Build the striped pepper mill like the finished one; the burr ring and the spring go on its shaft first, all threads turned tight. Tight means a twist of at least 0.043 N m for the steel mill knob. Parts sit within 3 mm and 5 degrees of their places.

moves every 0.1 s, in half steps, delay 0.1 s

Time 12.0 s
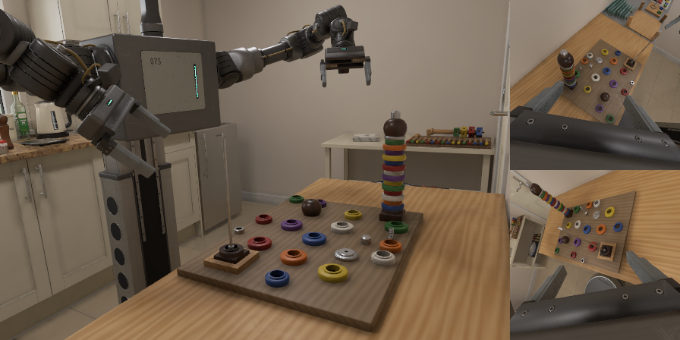C512 R457525417568568527499539408110e347480399 L565500519489569429401499514110e554460628

R519486507465464489500e523482488
R516486507468468489500e521480492
R514488503473472491500e517480494
R511490503476478491500e512482497
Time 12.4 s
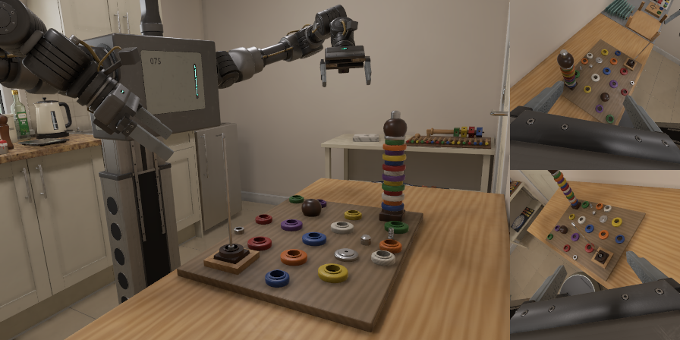C512 R461522418567569527524515404110e351476397 L565500519489569429401499514110e554460628

R508492502480482494500e510486496
R506492501485486495500e508492497
R504494502491490496500e506494499
hold
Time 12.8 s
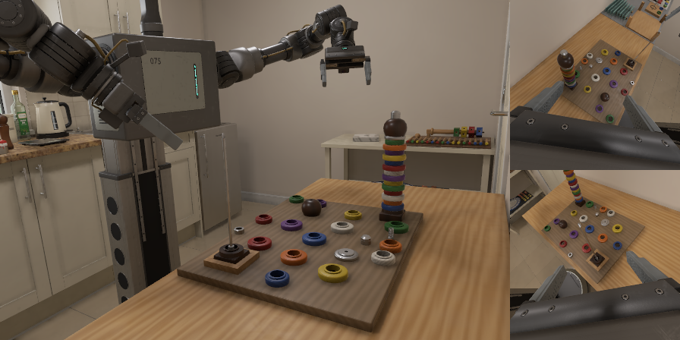C512 R463520418567569527536502407110e354473396 L565500519489569429401499514110e554460628

R500500500497498499500
hold
hold
R510522520500496500460 L495522480499494498460
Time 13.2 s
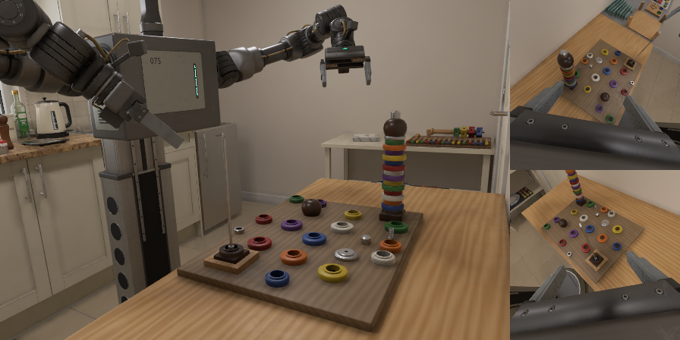C512 R463520418567569526537500407110e354473396 L565500519489569429401499514110e554460628

R519546542500490500460 L490546457499488498460
R528570560501484502460 L485570434500482500460
R532580567500482500460 L486580424500478500460
R534586573502480499460e575512477 L484586421500476500460e532508422
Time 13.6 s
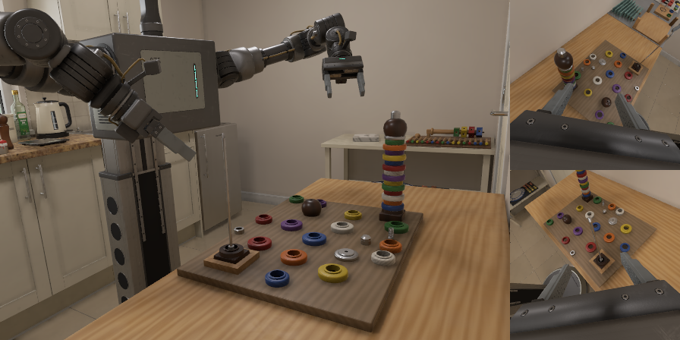C512 R467529427564570531544500410083e359474394 L563509510496569428400500506070e556461623

R533586576502480499464 L482586422500476500460
R532582574500480500500 L479584421500476500500
R532584574500480500500 L482584422499476498500
R535586575500480500500 L484586421499474498500
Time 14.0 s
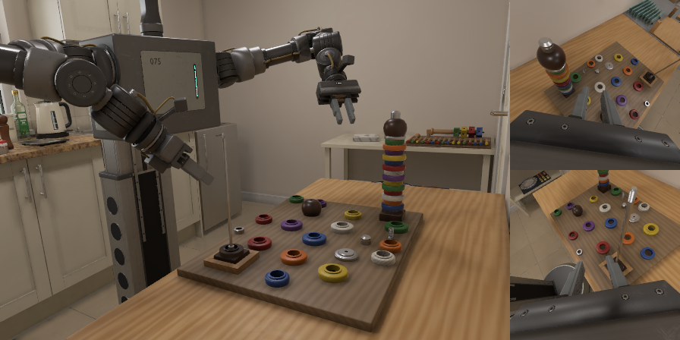C512 R473546442560570540556500417040e376477389 L559526494507570429401500490023e563464607

R535586575500480500500 L488588420499474498500
R535584575500480500500e602554501 L496588420500476500500e511542385
R533584576500480500500e599558507 L506588421500476500500e503546387
R534584573500480500500e597562516 L522586425500476500500e498552398
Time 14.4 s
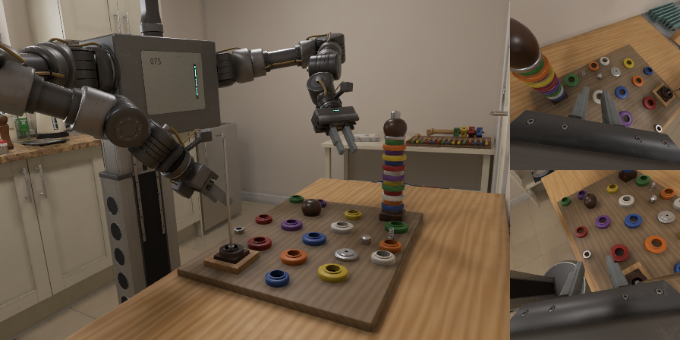C512 R480563456553570548567500425040e395487388 L557544479519570431404500474023e567471584

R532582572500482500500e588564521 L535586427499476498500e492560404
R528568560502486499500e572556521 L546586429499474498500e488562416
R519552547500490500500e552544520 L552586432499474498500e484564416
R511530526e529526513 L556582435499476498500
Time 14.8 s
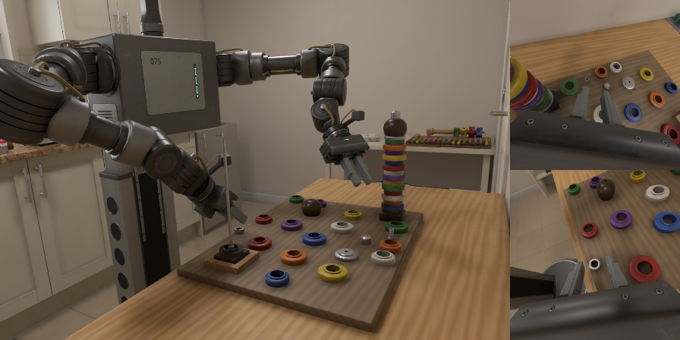C512 R486578470547569554575501433040e413499392 L564561465530570435409500458023e565482565

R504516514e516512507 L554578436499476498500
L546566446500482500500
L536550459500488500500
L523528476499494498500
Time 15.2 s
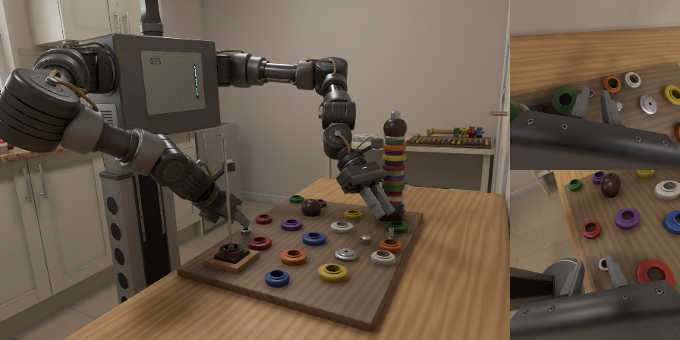C512 R487581472547570554576501434040e417503394 L574575453539570440416500446023e560494551

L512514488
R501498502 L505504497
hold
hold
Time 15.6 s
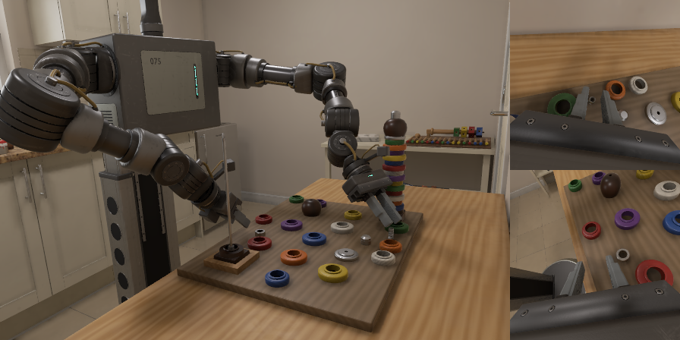C512 R487581472547570554575501434040e417503393 L576578450540569440417500444023e558498547

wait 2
R514500492501510497500
R528500485501520497500
R543502478500530500500
R548500479500532500500
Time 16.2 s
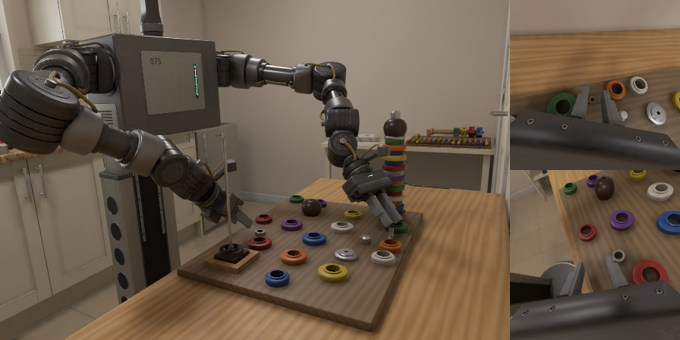C512 R490581471551569551571500430040e417504394 L576578450540569440417500444023e558498547

R547500481500526500500
R539498483500518500500
R526500489
R515500493500504500500
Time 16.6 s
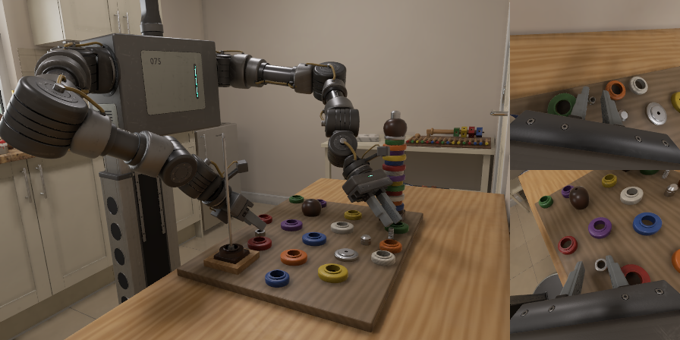C512 R499581467559569542558500418040e420506395 L576578450540569440417500444023e558498547

hold
R502500499
hold
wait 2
R500506500
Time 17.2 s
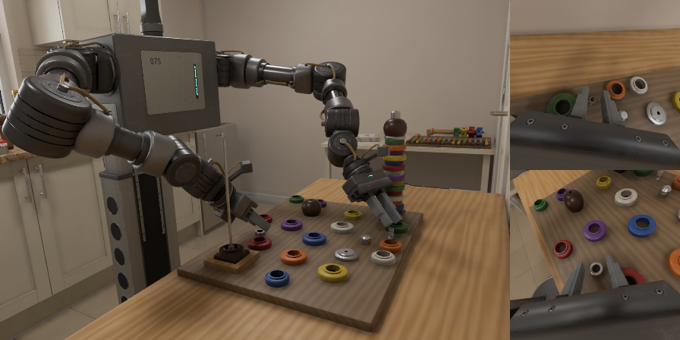C512 R501581466559569541556500417040e421506395 L576578450540569440417500444023e558498547

R500512500
R499516503
R499512503500498500500
hold
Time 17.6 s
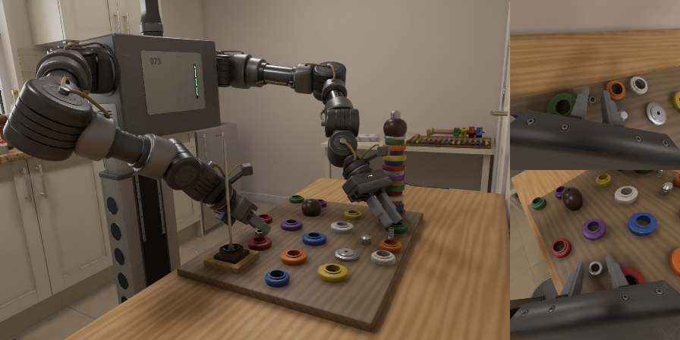C512 R501583466559569541556500417040e421507396 L576578450540569440417500444023e558498547

R500502500499500498460
hold
R500502500500502500500
R500500500
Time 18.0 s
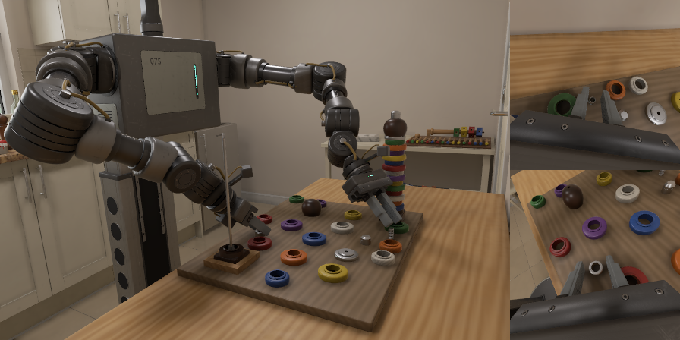C512 R501584466560569541557500418040e421508396 L576578450540569440417500444023e558498547

hold
hold
R500496500
R500470500e506470494
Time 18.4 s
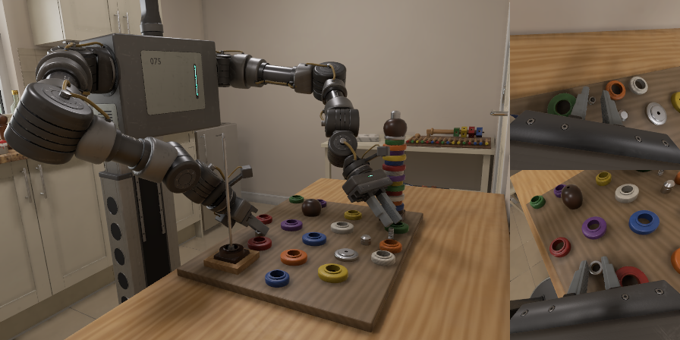C512 R501584466560569541556500417024e421508396 L576578450540569440417500444023e558498547

R500440500e505450490
R500410500
R499396503500502500500
R500388500
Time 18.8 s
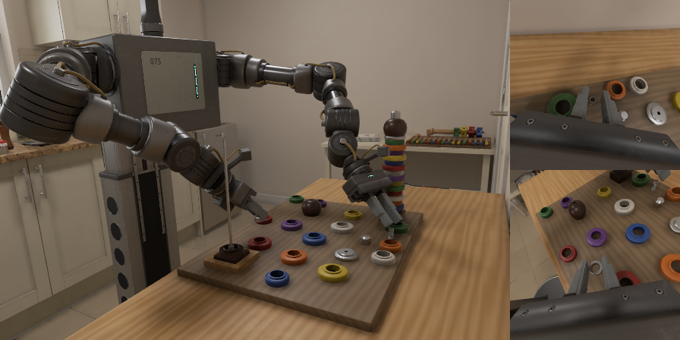C512 R501572466560569540556500417024e421500394 L576578450540569440417500444023e558498547

R498388497
R496388490e491402494 Le500502500
R493388485500502500500
R491390477
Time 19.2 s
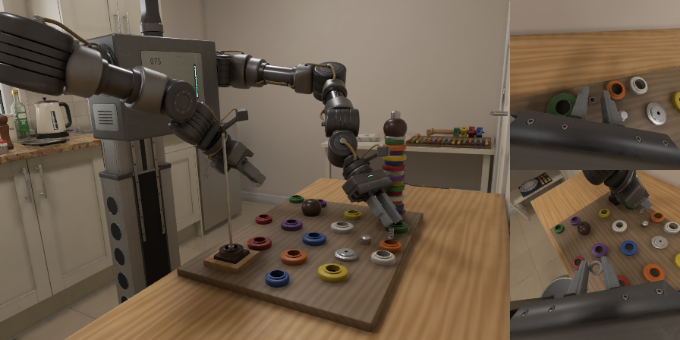C512 R500549465560569540555500417024e420483392 L576578450540569440417500444023e558498547

R486394469
R482396459500502500500
R479402454e432430500
R474410443
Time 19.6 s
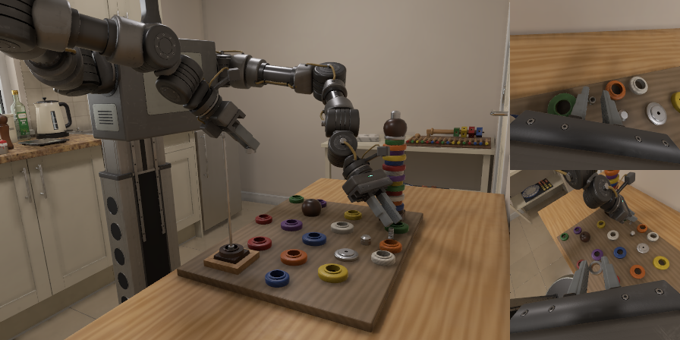C512 R497529458561569539554500416024e411467391 L576578450540569440417500444023e558498547

R469422430
R462444415500502500500
R458464409
R462484415
